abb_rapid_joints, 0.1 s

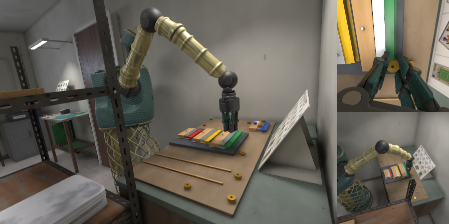R joints 142 31 -11 95 -25 -42 -54, 712 -573 129, 1 0 -100, 70 -72 1, 21. Torso joints 675. Camera 562 -1425 404, -17 97 -19, 98 15 -12
MoveAbsJ [141.6,31.2,-10.8,95.1,-25.3,-41.6,-53.9], vmax, fine, tool0;
g_MoveTo 20.9;
Set_torso [674.7];

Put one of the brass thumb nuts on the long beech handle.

MoveAbsJ [144.5,35.6,-9.2,98.2,-33.8,-42.2,-70.1], vmax, fine, tool0;
g_MoveTo 0.0;
